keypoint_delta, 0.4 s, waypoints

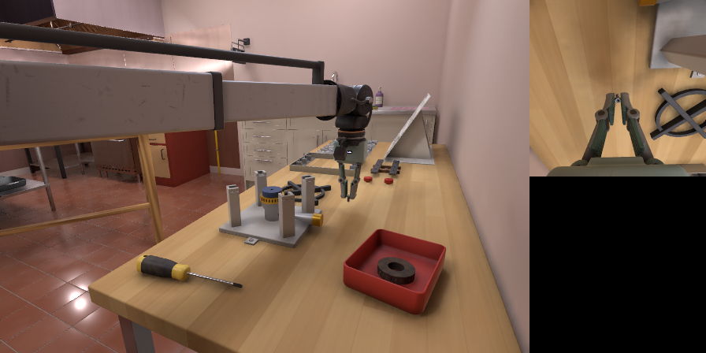R 205 258 700, 0 100 0, -89 0 46, 9. Base. Camera 311, -1 28 96, 100 4 0

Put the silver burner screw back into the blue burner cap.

R456408488491500505508500497
